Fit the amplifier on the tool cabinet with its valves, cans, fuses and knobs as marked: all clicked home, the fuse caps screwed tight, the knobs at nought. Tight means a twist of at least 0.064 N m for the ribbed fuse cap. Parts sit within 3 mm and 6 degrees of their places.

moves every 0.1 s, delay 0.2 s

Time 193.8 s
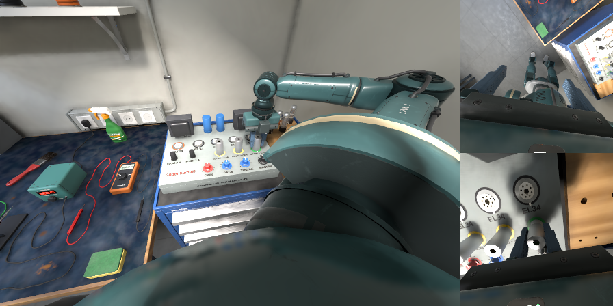C544 R526597360501600501598498519028e594536329 L416496257500600500565500576110e426470189 E451544

Re499505501
hold
hold
hold
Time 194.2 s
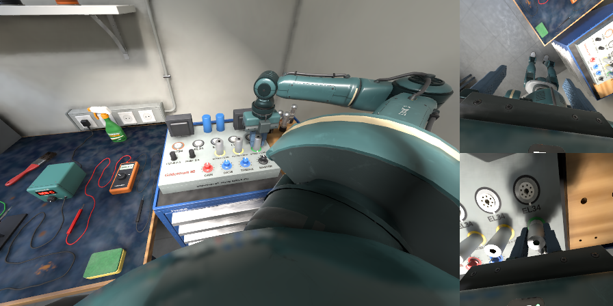C544 R527597359502600501598498519028e595538328 L416496257500600500565500576110e427470189 E451544

R501499500499500500515
R501500500
hold
R499499500
R499489500
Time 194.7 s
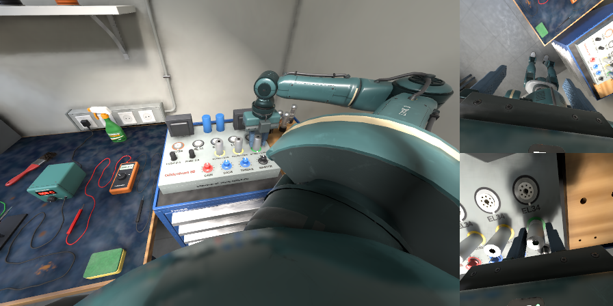C544 R527597359502600500598498519041e595538328 L416496257500600500565500576110e426470189 E451544

R500478500
R501473500
R503473501
R512478507500499500500
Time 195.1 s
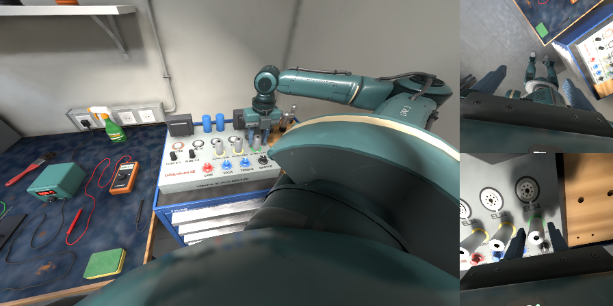C544 R526593359502600500598498519043e594538328 L416496257500600500565500576110e426470189 E451544

R523483514500498500503
R534487524500497500500
R541490533500496500500
R541494540500496499500
